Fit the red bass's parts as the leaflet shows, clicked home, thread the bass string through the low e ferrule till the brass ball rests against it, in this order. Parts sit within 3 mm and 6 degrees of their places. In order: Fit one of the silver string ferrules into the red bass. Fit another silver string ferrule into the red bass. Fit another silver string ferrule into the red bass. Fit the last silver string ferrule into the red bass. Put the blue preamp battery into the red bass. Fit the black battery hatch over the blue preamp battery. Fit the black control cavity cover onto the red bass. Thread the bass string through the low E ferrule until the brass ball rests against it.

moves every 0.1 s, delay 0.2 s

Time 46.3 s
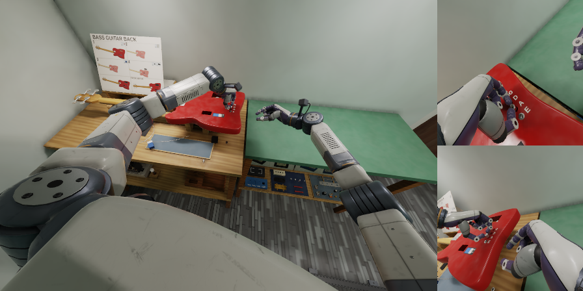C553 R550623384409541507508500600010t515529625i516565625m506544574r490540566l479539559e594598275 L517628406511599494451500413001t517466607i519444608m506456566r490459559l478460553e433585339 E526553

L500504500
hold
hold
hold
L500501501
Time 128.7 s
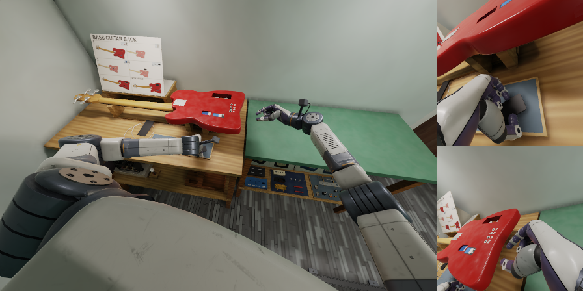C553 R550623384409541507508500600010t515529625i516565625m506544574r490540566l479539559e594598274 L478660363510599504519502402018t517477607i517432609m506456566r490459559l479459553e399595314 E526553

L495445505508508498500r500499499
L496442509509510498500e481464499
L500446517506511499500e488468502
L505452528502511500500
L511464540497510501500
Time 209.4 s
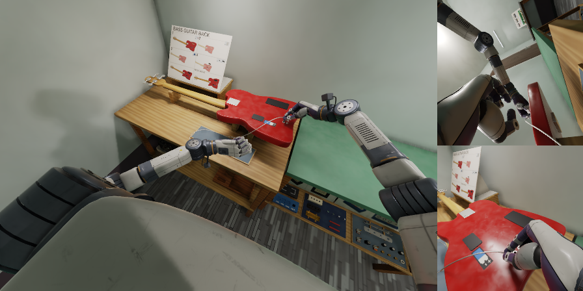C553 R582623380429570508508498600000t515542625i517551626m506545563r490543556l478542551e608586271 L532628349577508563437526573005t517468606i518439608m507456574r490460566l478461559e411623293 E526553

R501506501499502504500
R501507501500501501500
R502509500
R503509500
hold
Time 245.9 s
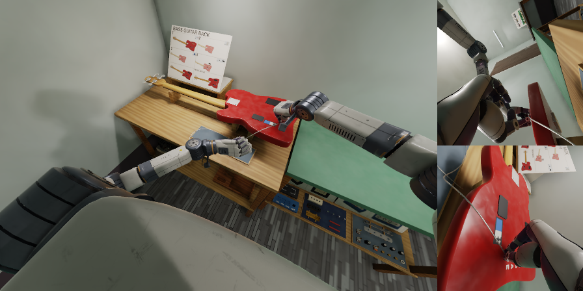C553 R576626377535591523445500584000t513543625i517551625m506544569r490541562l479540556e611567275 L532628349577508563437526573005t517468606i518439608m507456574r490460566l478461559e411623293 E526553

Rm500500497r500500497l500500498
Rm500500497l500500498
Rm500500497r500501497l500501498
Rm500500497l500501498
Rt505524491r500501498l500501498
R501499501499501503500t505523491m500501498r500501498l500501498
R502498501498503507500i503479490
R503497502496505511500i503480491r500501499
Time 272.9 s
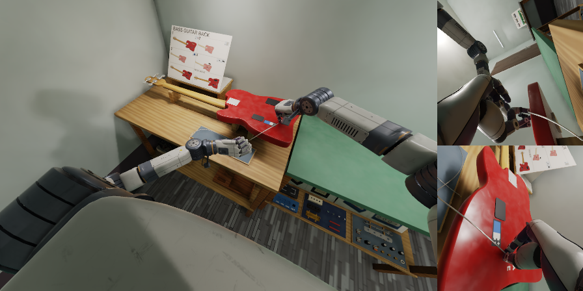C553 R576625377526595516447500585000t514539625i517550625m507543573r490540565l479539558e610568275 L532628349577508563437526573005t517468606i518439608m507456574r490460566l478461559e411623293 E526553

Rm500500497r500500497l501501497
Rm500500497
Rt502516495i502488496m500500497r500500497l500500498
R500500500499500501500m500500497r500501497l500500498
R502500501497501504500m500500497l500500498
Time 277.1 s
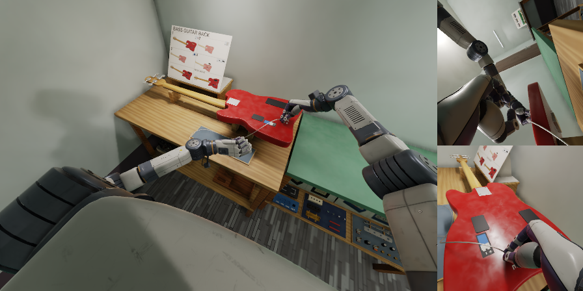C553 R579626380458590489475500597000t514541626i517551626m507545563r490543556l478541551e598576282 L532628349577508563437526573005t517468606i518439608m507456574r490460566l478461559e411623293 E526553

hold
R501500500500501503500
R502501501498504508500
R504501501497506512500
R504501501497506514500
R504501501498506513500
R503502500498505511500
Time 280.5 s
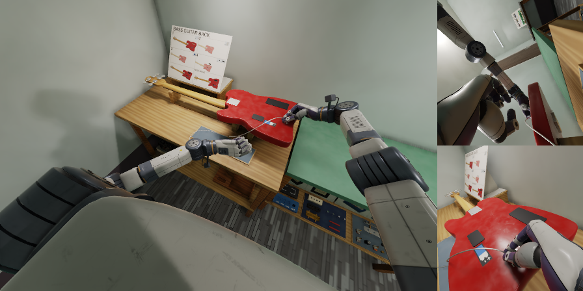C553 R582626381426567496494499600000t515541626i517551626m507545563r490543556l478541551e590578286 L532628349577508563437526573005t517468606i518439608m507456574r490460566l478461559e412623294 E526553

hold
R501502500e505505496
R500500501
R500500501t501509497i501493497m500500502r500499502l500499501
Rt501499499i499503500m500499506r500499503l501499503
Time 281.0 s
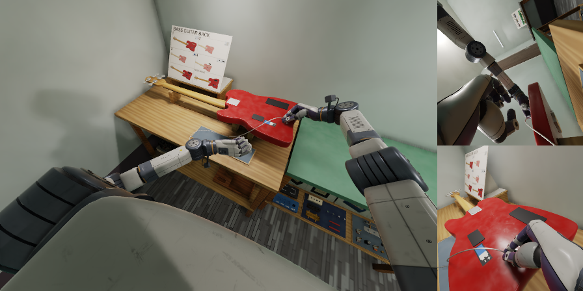C553 R582626381426567496494500600000t515542626i517551626m507545563r490543556l478541551e592579285 L532628349577508563437526573005t517468606i518439608m507456574r490460566l478461559e412623294 E526553

R500500500t501491499i498511501m500497509r500498508l501498507
Rt500490499i498510500m500499508r500499505l500499505
Rt500491499i499508499m499500506
Rt500496499i500503499m500500502r500500502l500500502
Rt500499500i500501500m500500501
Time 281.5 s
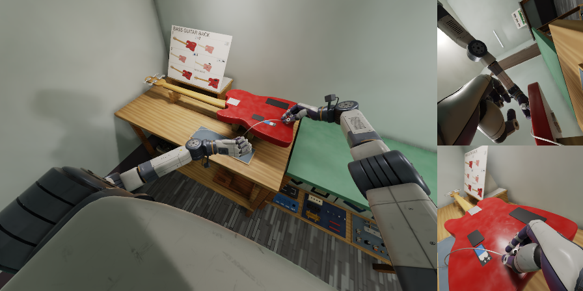C553 R581626381426567496494500600003t515534624i515560626m507543573r490541563l478539557e592579285 L532628349577508563437526573005t517468606i518439608m507456574r490460566l478461559e411623293 E526553

R499499500r500500502
Rr500500502l501500501
R500499500500500499500r500499501
R498496498500497493500r500499501l500500501
R495493497501494487500
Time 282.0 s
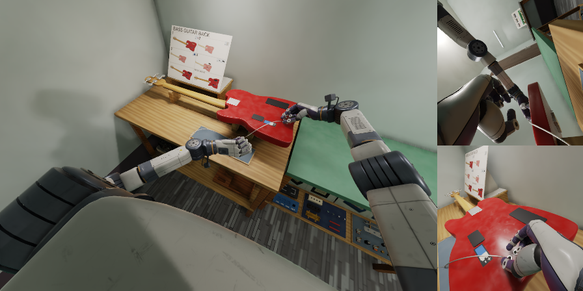C553 R581626381426567496494500600006t515531624i516562625m507543574r490541565l479539559e592580284 L532628349577508563437526573005t517468606i518439608m507456574r490460566l478461559e411623293 E526553

R492490496502491483500
R490490497503491483500
R489491497503491483500
R489494497503492484500
R493497498502495489500
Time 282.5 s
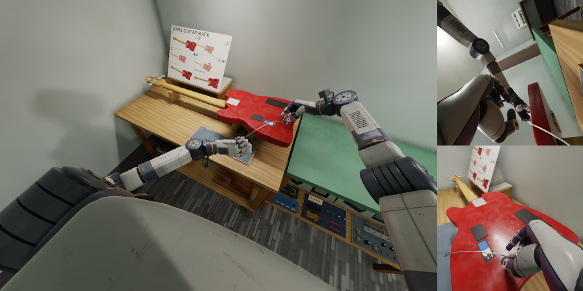C553 R578623380444582490483500598006t515531624i516562625m507543574r490540566l478539560e599579280 L532628349577508563437526573005t517468606i518439608m507456574r490460566l478461559e411623293 E526553

hold
hold
hold
R499501500502498494500
R498503500504496487500
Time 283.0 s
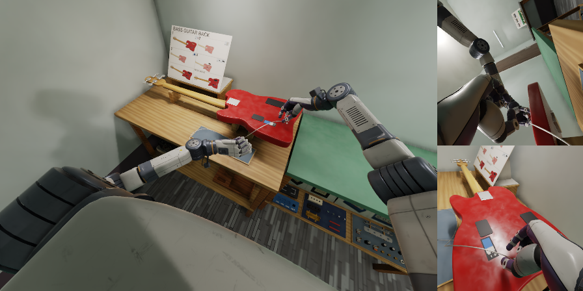C553 R577622379456589489477500597006t515531624i516562625m507543574r490540566l478539560e601579280 L532628349577508563437526573005t517468606i518439608m507456574r490460566l478461559e411623293 E526553

R497504499505495483500
R497505499505495483500
R497505499505495483500
R498505500505496484500e506493498
R499503500503497490500
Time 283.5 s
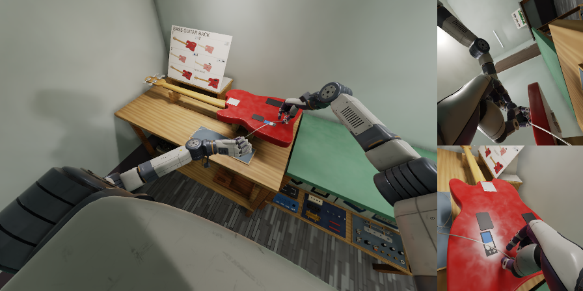C553 R576624379481598494469500595006t515531624i516562625m507543574r490540566l478539560e603577278 L532628349577508563437526573005t517468606i518439608m507456574r490460566l478461559e411623293 E526553

hold
hold
R499501500500500500500
hold
hold
Rt500505500i500495500
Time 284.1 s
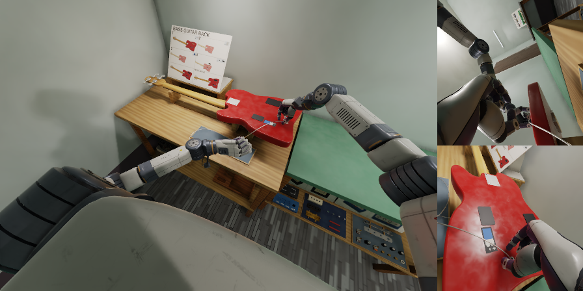C553 R576625379490599496467500594006t515531624i516562625m507543574r490540566l478539560e604576278 L532628349577508563437526573005t517468606i518439608m507456574r490460566l478461559e411623293 E526553

hold
Rt500505500i500495500
Rt500504500i501495500
Rt500504500i501495500
Rt500504500i501494500
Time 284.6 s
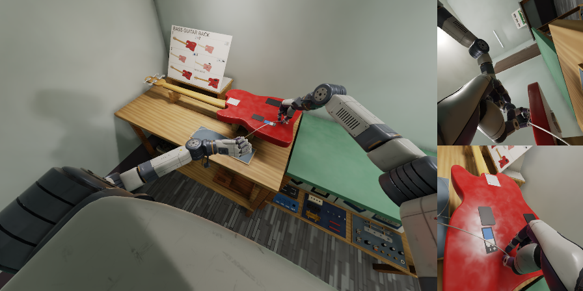C553 R576625379490599496467500594000t515537624i516556626m507543574r490540566l478539560e604576278 L532628349577508563437526573005t517468606i518439608m507456574r490460566l478461559e411623293 E526553

Rt500505500i501495499
Rt500506500i501494499
Rt500507500
Rt500507499
Rt500506497i500495498
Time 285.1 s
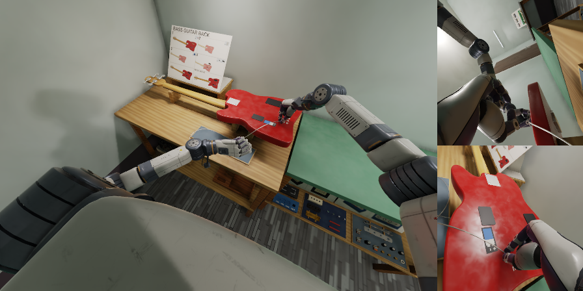C553 R576625379490599496467500594000t515541626i517552626m507543574r490540566l478539560e604576278 L532628349577508563437526573005t517468606i518439608m507456574r490460566l478461559e411623293 E526553

Rt501513496i502489496m500500498r500500498l501500498
Rt501517495i502486495m500500497r500500497
Rm500500497r500500497l501500497
Rm500500497r500500497
Rm500500497r500500497l501500498
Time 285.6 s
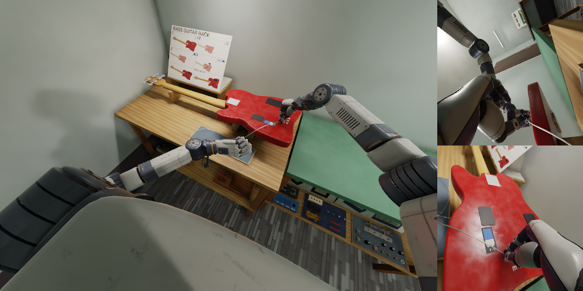C553 R576625379490599496467500594000t514541626i517550625m507543571r490540563l479539557e604576278 L532628349577508563437526573005t517468606i518439608m507456574r490460566l478461559e411623293 E526553

Rm500500497r500500497l501500498
R501500500500501501500m500500497r500500497l500500498
R503500501498502505500m500500497l500500498
R504499502497504510500m500500497r500501497l500500498
R505499503496505514500m500500497l500501498
R506499503496505515500
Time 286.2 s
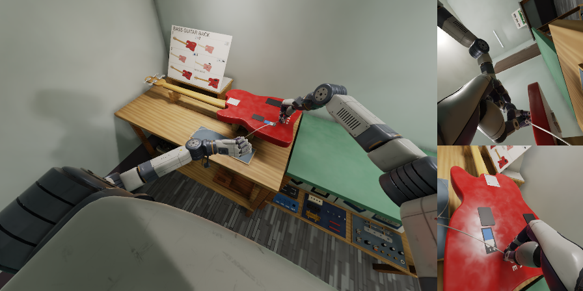C553 R577625379485599495469500595000t514541626i517550625m507543566r490540559l479539554e604576278 L532628349577508563437526573005t517468606i518439608m507456574r490460566l478461559e411623293 E526553

R506499503496505515500m500501498r499501499l500501499
R506500502496506514500l500501499
R506501502496506514500r500501499
R506501502497506515500m500501499r500501499l500501499
R506501502497506515500r500502499
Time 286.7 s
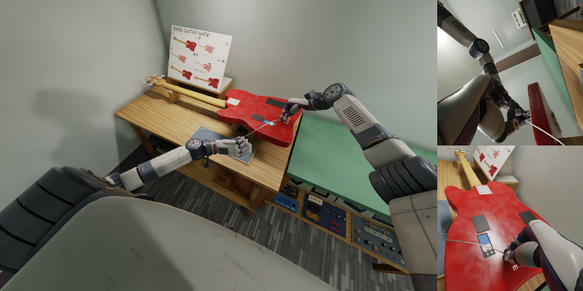C553 R578624380461592491478500597000t514541626i517550625m507544563r490541557l478541551e600578280 L532628349577508563437526573005t517468606i518439608m507456574r490460566l478461559e411623293 E526553

R506502501497506514500
R506502501498505513500
R504502501499505513500
R502501501499503508500
R501500500
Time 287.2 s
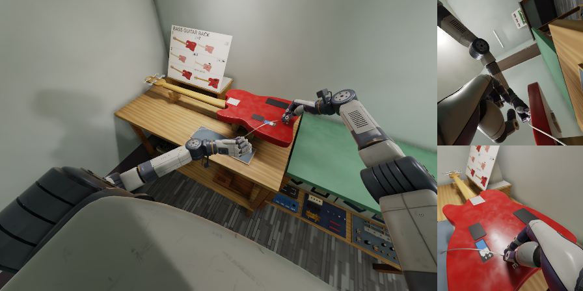C553 R580624381439579492487500599000t513541626i517550625m506545563r490543556l478542551e597580281 L532628349577508563437526573005t517468606i518439608m507456574r490460566l478461559e411623293 E526553

Rt502502498i500501500m500499504r500498503l501499503
R500500500500500500500m500498507r500498506l501498505
Rm500499508r500498507l501498506
Rt502507498i501494498m500500504r500499504l500499503
Rm500500501r500500501
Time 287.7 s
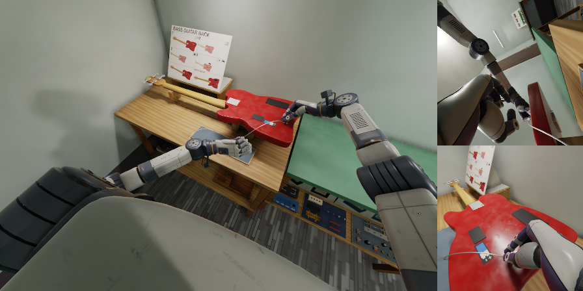C553 R580624381435576493489500599000t514540625i517552626m506544568r490541560l479540554e596580282 L532628349577508563437526573005t517468606i518439608m507456574r490460566l478461559e411623293 E526553

Rm500500498r500500499l500501499
R500499499500500499500t502506498i501496499m500500499
R499499498501499496500t502500499i500501500m500500501r500500501l501500501
R497499497501498491500t501493499i499508500m500500504r500500502l500500502
R494498497502496487500t501491500i499510500m500500505
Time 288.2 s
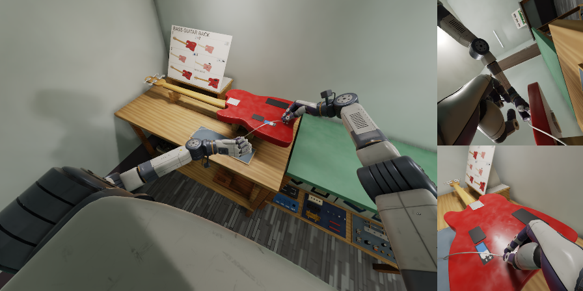C553 R580624380436577493489500599000t514541625i517552626m506544570r490541562l479540556e597581281 L532628349577508563437526573005t517468606i518439608m507456574r490460566l478461559e411623293 E526553

R492497498502495484500i499508500r500500502l500500502
R492497498503494482500t500496500i499504500r500500502e511490495
R492498498504494481500e511490496
R493499498504495481500l500499501
R492500498504495482500
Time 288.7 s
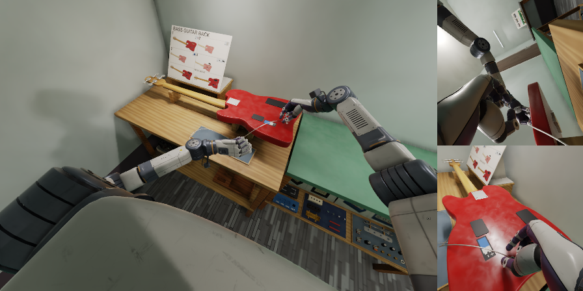C553 R578624379461592492480500598005t515532624i516561626m507544575r490541565l478540559e603578278 L532628349577508563437526573005t517468606i518439608m507456574r490460566l478461559e411623293 E526553

R493501498504495482500
R494502498505495482500
R495502498505495482500l501500500
R496502498505495482500
R496503499505496483500
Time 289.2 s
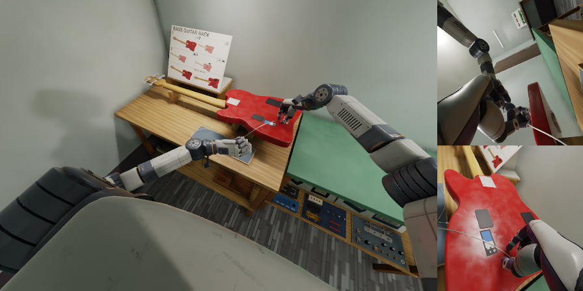C553 R576624378491600498472500596005t515532624i515561626m507544575r490541566l478539560e606575277 L532628349577508563437526573005t517468606i518439608m507456574r490460566l478461559e411623293 E526553

R496502500506496484500
R497503499505496486500
R498502499503497490500
hold
hold
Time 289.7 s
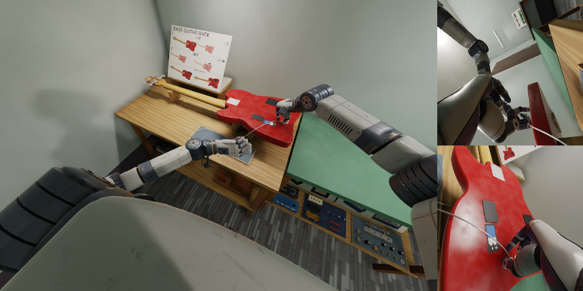C553 R575626378517598506466500594005t515532624i515561626m507544575r490541566l479539560e607572277 L532628349577508563437526573005t517468606i518439608m507456574r490460566l478461559e411623293 E526553

R500500500500500500500
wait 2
R500500501500501500500
R500499502500502500500
R499499502
hold
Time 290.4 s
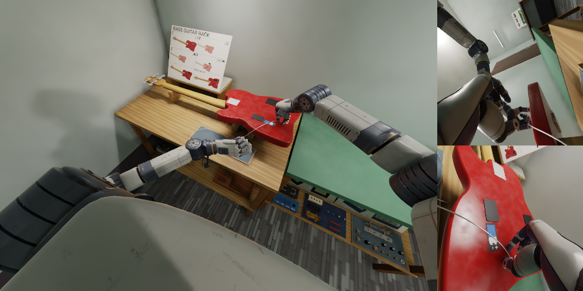C553 R575626379518598506467500594005t515532624i515561626m507544575r490541566l479539560e606572277 L532628349577508563437526573005t517468606i518439608m507456574r490460566l478461559e411623293 E526553

hold
Rt500505500i501495500
hold
Ri500494500
Rt500504500i500495500
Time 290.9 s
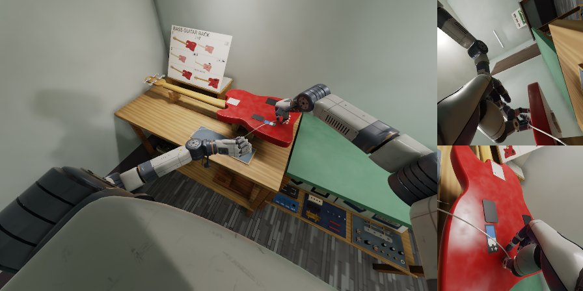C553 R575625379518598506467500594000t515535624i516558626m507544575r490541566l479539560e606572278 L532628349577508563437526573005t517468606i518439608m507456574r490460566l478461559e411623293 E526553

Rt500504500i501494500
Rt500504500i501494499
Rt500505500i501494499
Rt500506500i501494498
Rt500507499
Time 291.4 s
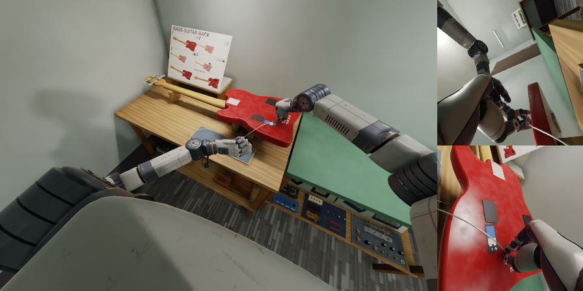C553 R575625379518598506467500594000t515539625i517553626m507544575r490541566l479539560e606572278 L532628349577508563437526573005t517468606i518439608m507456574r490460566l478461559e411623293 E526553

Ri500498499
Rt500509498i501493498m500500499l500500499
Rt501513496i502489496m500500497r500500497l500500498
Rt501515495i502487495l501500497
Rm500500497r500500497
Rt501514495m500500497r500500497l501501497
Rm500500497
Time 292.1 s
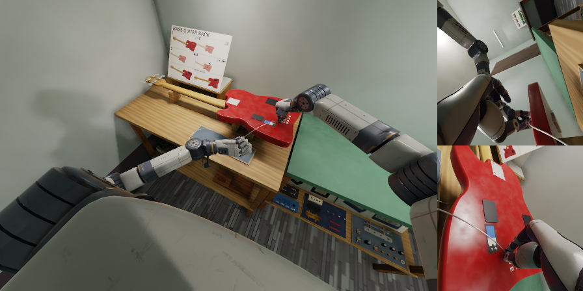C553 R575625379518598506467500594000t515541626i517550625m507544571r490541562l479539557e606572278 L532628349577508563437526573005t517468606i518439608m507456574r490460566l478461559e411623293 E526553

Rm500500497r500500497l500500498
Rm500500497r500500497l500500498
R501500501499500503500m500500497l500500498
R503499501498501508500m500500497r500501497l500501498
R504498502496502512500m500500497
R506498502495503514500l500501499
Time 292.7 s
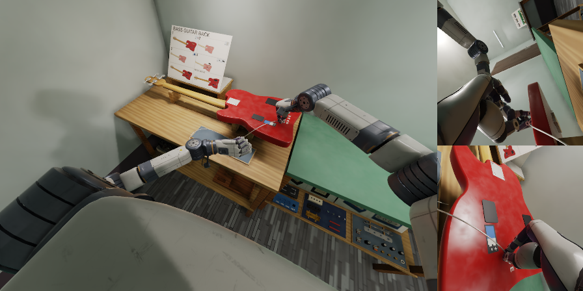C553 R575625379514599505467500595000t515541625i517550625m507544566r490541558l479540553e606573277 L532628349577508563437526573005t517468606i518439608m507456574r490460566l478461559e411623293 E526553

R505498502495503515500m500501498r499501499l500501499
R505499501496503515500
R505499502496503515500r499501499l500501499
R506499502495504517500r500501499
R507499502495504518500
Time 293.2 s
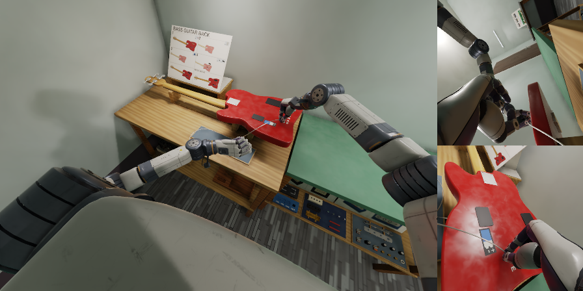C553 R577624380488599497472500596000t515541625i517550625m507545563r490542556l478542551e605575278 L532628349577508563437526573005t517468606i518439608m507456574r490460566l478461559e411623293 E526553

R507500502495505518500
R507500502496505518500
R507501501496506518500
R507501501497506518500
R507502501497506518500
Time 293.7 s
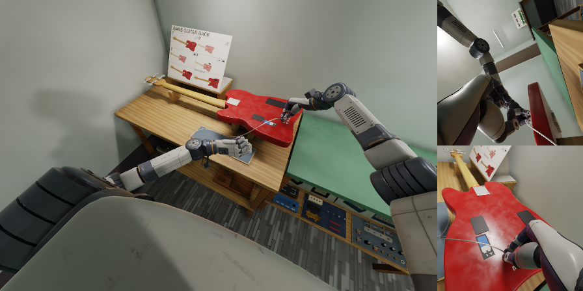C553 R578623380458590492481500598000t515541625i517550625m507545563r490543556l478542551e601579279 L532628349577508563437526573005t517468606i518439608m507456574r490460566l478461559e411623293 E526553

R505502501498505515500
R503502501
R502501501499501502500
hold
hold
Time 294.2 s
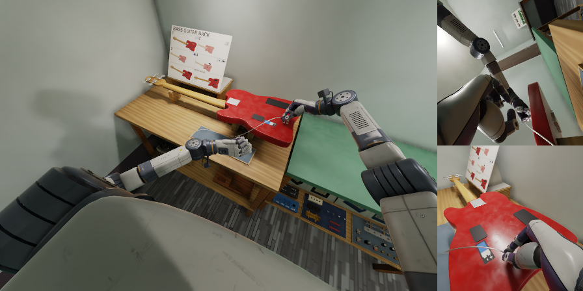C553 R580623381440580492487500599000t515541625i517550625m507545563r490543556l478542551e598581281 L532628349577508563437526573005t517468606i518439608m507456574r490460566l478461559e411623293 E526553

R501501500500500500500
R501501500500501501500
R503501501499502507500
R505500501499503512500
R506500501499503514500
R506500502499503512500
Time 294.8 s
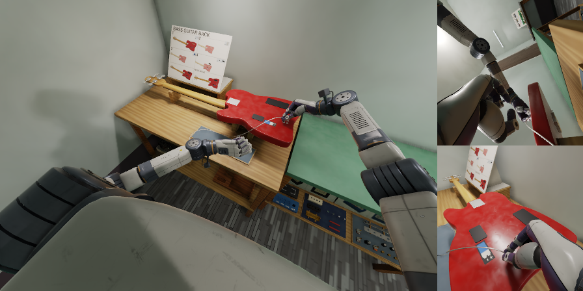C553 R580623381436576493489500599000t515541625i517550625m507545563r490543556l478542551e597580282 L532628349577508563437526573005t517468606i518439608m507456574r490460566l478461559e411623294 E526553

R503500500499502510500e470477522
R500500498499501506500
hold
hold
hold
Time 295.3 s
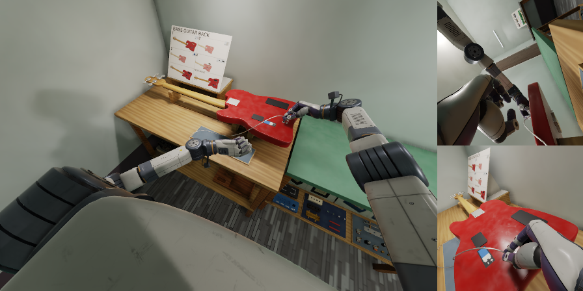C553 R581623380424564494492500600000t515541625i517550625m507545563r490543556l478542551e587574288 L532628349577508563437526573005t517468606i518439608m507456574r490460566l478461559e412623293 E526553

R501500500
hold
hold
R503500503500503500500e520516488
R503500501500505501500e537531472
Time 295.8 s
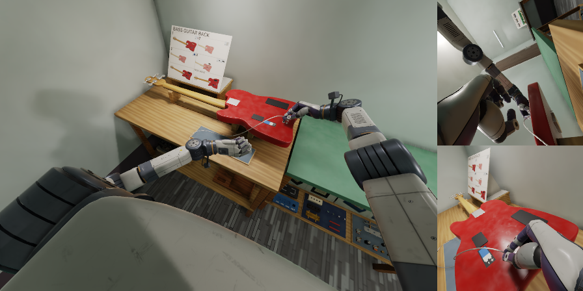C553 R581623380424565494492500600000t515541625i517550625m507545563r490543556l478542551e587574288 L532628349577508563437526573005t517468606i518439608m507456574r490460566l478461559e411623293 E526553

R502501498500506501500
R502500497500506501500
R502501499500507501500
R502501501500507502500
R502502501501506502500
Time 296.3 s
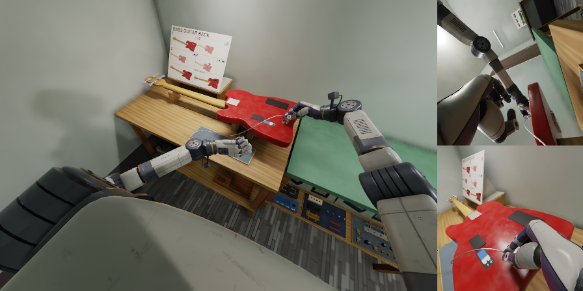C553 R581623381423564500500500600000t515541625i517550625m507545563r490543556l478542551e600585277 L532628349577508563437526573005t517468606i518439608m507456574r490460566l478461559e411623294 E526553

R503503500
hold
R502504500
R501505501
hold
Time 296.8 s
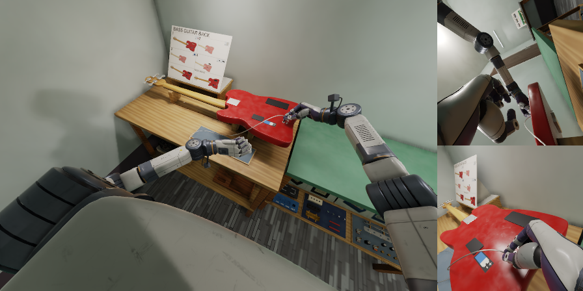C553 R582623381422562506507499600000t515541625i517550625m507545563r490543556l478542551e603587275 L532628349577508563437526573005t517468606i518439608m507456574r490460566l478461559e411623294 E526553

R501503500
hold
hold
R502504499
R502505499
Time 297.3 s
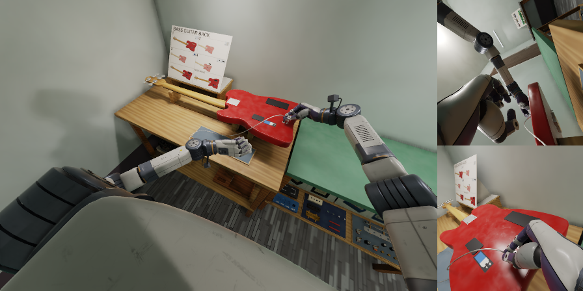C553 R582624381422562506507499600000t515540626i517550625m507545563r490543556l478542551e603588275 L532628349577508563437526573005t517468606i518439608m507456574r490460566l478461559e412623293 E526553

hold
hold
hold
hold
R502502501
